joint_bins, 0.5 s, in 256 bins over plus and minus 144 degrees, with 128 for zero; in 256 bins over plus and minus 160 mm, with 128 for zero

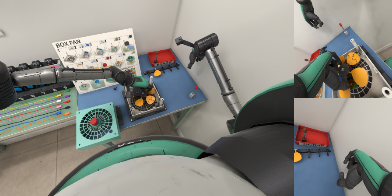R joints 9 28 1 108 5 -86 41, 482 -381 967, 1 0 -100, 79 -61 1, 18, tips 17 24 106, 17 70 108, 6 44 74, -10 40 66, -21 39 59. L joints 80 16 -116 82 98 -24 -23, 415 -87 872, -1 -1 -100, -15 99 -1, 24, tips 16 -22 106, 16 -78 108, 6 -43 74, -10 -40 66, -21 -39 59. Torso joints 379. Base. Head -15 59. Camera 74 -18 1421, 48 -13 -86, -26 -97 0

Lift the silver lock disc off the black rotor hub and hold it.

128 128 128 128 128 128 128 48 128 128 128 128 128 128 128 128 128 128 128 128 128 128 128 128 128 128 128 128 128 128 18 129 125 127 129 134 127 128 128 125 128 128 126 128 128 126 128 128 128 128 128 128
